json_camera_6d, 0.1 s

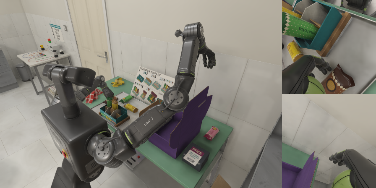R 296 -131 845, 3 84 54, 82 -33 47, 96, tips 15 -12 123, 21 106 124, 4 106 125, -13 107 122, -28 104 102. L -296 60 1541, 3 55 83, -60 -66 46, 65, tips 15 -7 125, 24 -87 125, 6 -87 125, -10 -41 66, -22 -39 59. Base. Camera 1732, -2 -84 -54
{"right": {"position": [0.296, -0.131, 0.845], "rotation": [-0.572, -0.429, 0.699, 0.820, -0.325, 0.471], "gripper": 0.096, "thumb": [0.015, -0.012, 0.123], "index": [0.021, 0.106, 0.124], "middle": [0.004, 0.106, 0.125], "ring": [-0.013, 0.107, 0.122], "little": [-0.028, 0.104, 0.102]}, "left": {"position": [-0.296, 0.060, 1.541], "rotation": [-0.801, 0.510, -0.314, -0.598, -0.659, 0.457], "gripper": 0.065, "thumb": [0.015, -0.007, 0.125], "index": [0.024, -0.087, 0.125], "middle": [0.006, -0.087, 0.125], "ring": [-0.010, -0.041, 0.066], "little": [-0.022, -0.039, 0.059]}, "base": [0.000, 0.000, 0.000]}

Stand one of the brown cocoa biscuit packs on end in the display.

{"right": {"position": [0.296, -0.131, 0.845], "rotation": [-0.572, -0.429, 0.699, 0.820, -0.325, 0.471], "gripper": 0.096, "thumb": [0.015, -0.012, 0.123], "index": [0.021, 0.106, 0.124], "middle": [0.004, 0.106, 0.125], "ring": [-0.013, 0.107, 0.122], "little": [-0.028, 0.104, 0.102]}, "left": {"position": [-0.297, 0.063, 1.545], "rotation": [-0.802, 0.510, -0.312, -0.597, -0.660, 0.455], "gripper": 0.065, "thumb": [0.015, -0.007, 0.125], "index": [0.024, -0.087, 0.125], "middle": [0.006, -0.088, 0.125], "ring": [-0.010, -0.040, 0.066], "little": [-0.022, -0.039, 0.059]}, "base": [0.000, 0.000, 0.000]}
